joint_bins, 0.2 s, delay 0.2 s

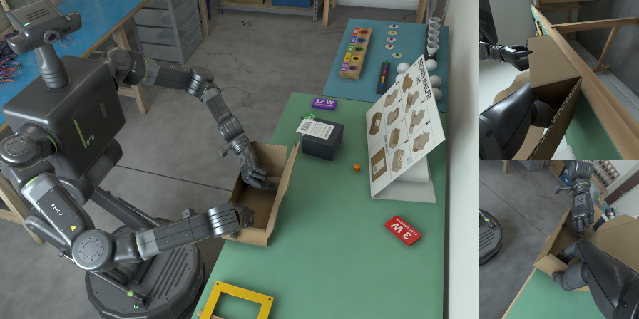R joints 69 26 -63 67 95 -77 -62, 546 -91 844, 1 -1 -100, -8 100 -1, 6, tips 15 36 124, 24 57 124, 6 57 124, -10 44 55, -22 42 51. L joints 47 43 -61 100 38 -28 -46, 582 122 834, 83 5 -56, -6 100 -1, 0, tips 15 -40 124, 24 -52 125, 6 -52 126, -10 -43 56, -22 -42 51. Torso joints 262. Base. Camera 873 -704 1825, -30 64 -70, 94 34 -9

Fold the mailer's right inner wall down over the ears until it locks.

117 129 143 120 147 128 108 0 128 128 128 127 129 129 128 127 128 128 128 128 128 128 128 128 128 128 128 128 128 128 1 128 128 128 128 128 128 128 128 128 128 128 128 128 128 128 128 128 128 128
